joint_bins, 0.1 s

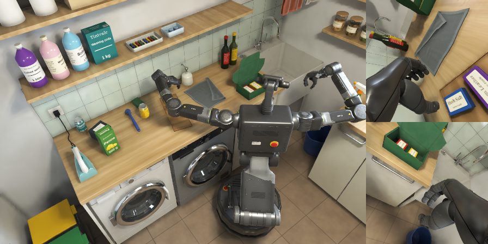R joints 81 79 -45 110 101 -84 -2, 412 -342 204, 1 0 -100, 81 58 1, 25, tips 15 27 125, 24 67 125, 6 67 125, -10 40 66, -22 39 60. L joints 117 81 -103 56 126 -82 -95, 449 617 133, 31 13 -94, -44 90 -2, 66, tips 15 -6 125, 21 -87 125, 4 -88 126, -13 -88 122, -28 -90 109. Torso joints 266. Base. Camera -1115 263 1401, 69 13 -72, 12 -99 -8

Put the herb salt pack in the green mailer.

128 128 128 128 128 128 128 67 128 128 128 128 128 128 128 128 128 128 128 128 128 128 128 121 125 124 118 136 130 115 175 128 128 128 128 128 128 128 128 128 128 128 128 128 128 128 128 128 128 128
